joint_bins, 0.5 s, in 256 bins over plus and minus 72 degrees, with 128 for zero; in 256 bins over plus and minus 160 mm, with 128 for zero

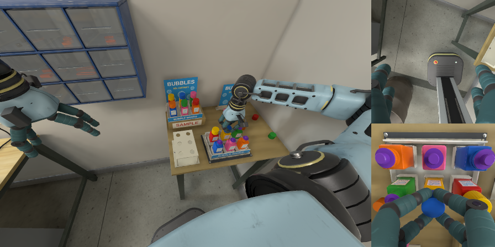R joints 27 96 -35 123 -91 81 137, 359 -388 116, -1 -2 -100, 28 96 -2, 0, tips 19 -9 129, 19 8 129, -19 10 129, -19 -8 129. L joints 119 44 -94 105 -66 100 -27, 422 153 316, 0 0 -100, 0 -100 0, 112, tips 19 66 131, 19 -66 131, -19 -66 131, -19 66 131. Torso joints 660. Base. Camera 122 -36 576, 58 -30 -76, -46 -89 0

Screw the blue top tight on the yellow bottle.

128 128 128 128 128 127 103 37 128 114 131 128 145 133 128 145 133 128 112 133 128 128 128 128 128 128 128 255 128 128 128 128 128 128 128 128 128 128 128 128 128 128 128 128
